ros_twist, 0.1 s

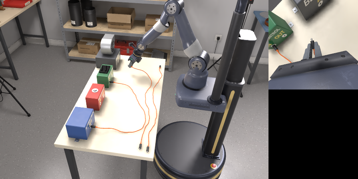R 524 -131 882, 40 -15 -90, -34 -94 1, 11. Camera 205 1328 1824, 15 -77 -62, -98 -20 1

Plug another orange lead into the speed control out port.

twist: {linear: {x: 0.108, y: 0.086, z: -0.011}, angular: {x: -0.01, y: 0.01, z: 0.67}}
gripper: {position: 0.000}
